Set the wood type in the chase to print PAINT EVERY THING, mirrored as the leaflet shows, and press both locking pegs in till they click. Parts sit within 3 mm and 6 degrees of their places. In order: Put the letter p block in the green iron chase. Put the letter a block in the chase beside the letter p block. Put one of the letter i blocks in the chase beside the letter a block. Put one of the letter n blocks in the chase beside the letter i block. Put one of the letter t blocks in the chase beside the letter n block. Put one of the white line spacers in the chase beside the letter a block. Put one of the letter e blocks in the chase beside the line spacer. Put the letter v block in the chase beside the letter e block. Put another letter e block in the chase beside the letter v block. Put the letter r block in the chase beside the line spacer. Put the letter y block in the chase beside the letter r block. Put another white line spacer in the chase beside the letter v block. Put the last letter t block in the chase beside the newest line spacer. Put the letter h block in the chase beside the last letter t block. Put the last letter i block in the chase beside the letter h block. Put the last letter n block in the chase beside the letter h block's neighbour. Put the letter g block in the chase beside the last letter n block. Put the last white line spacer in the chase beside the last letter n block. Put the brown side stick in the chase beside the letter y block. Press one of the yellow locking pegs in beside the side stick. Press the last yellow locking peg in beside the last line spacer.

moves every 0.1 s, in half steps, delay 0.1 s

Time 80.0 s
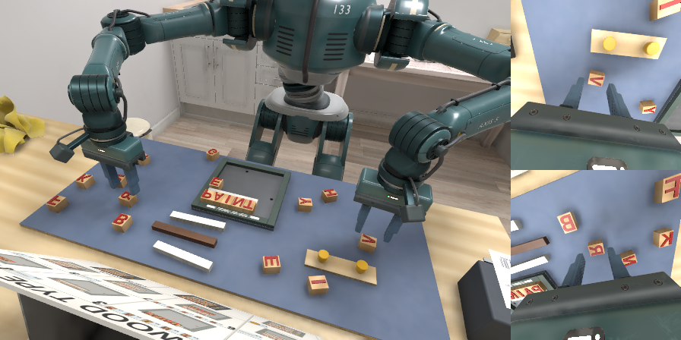C537 R435600362500600500405500532042e420539436 L562601341500600500408500539042e628534375

L498514501
L497528500
L500532500
L499526498498502501483
L500516500
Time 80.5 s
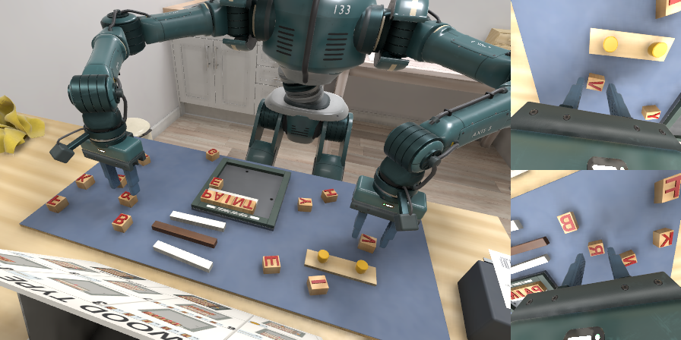C537 R435600362500600500405500532042e420539436 L562607341500600500408500539042e628536375

L500506500500500500500
hold
L500498500
L500482500500500500493
L497464500500498500504
L491452505500494500500
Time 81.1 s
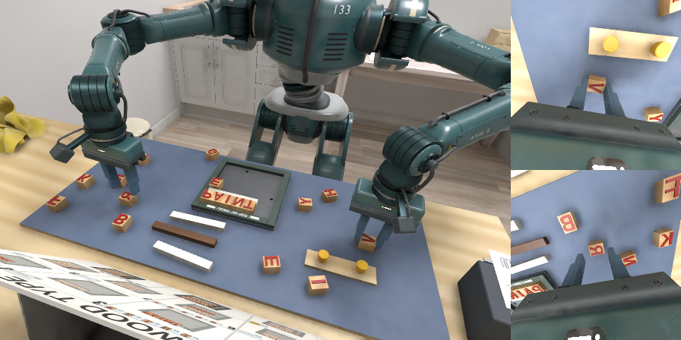C537 R435600362500600500405500532042e420539436 L562607341500600500408500540029e628536375

L477454510500486500500
L446464525500466500500
L414476540502444499500e444486478
L393484549500430500500e423488474
L384486554500424500500e410492477
